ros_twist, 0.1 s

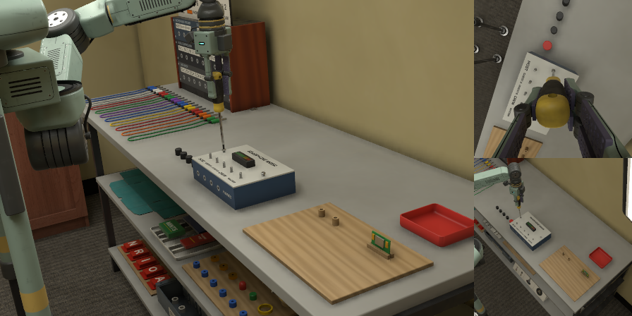R 662 136 227, -1 0 -100, 93 36 -1, 30. Base. Camera -8 -1182 576, 44 83 -34, 86 -50 -8

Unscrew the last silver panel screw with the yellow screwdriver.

twist: {linear: {x: -0.003, y: -0.002, z: 0.020}, angular: {x: 0.00, y: -0.01, z: 0.17}}
gripper: {position: 0.019}
cmd_vel: {linear: {x: 0.000, y: 0.000}, angular: {z: 0.00}}
